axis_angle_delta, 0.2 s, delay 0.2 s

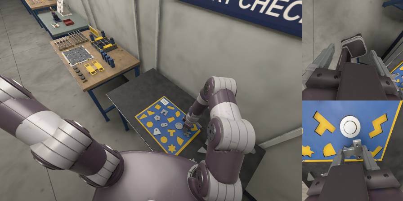R 402 -196 69, 1 -1 -100, 85 -52 1, 50. L 169 461 195, 0 0 -100, 84 -54 0, 94. Base. Camera 15 11 877, 59 8 -80, 13 -99 0

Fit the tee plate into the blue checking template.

right position: -2.6 9.6 -0.7; rotation: 0.01 0.02 1.00 31.0; gripper: 4.0
left position: 0.0 0.0 0.0; rotation: -0.65 -0.75 -0.05 0.1
base: 0.0 0.0 0.0
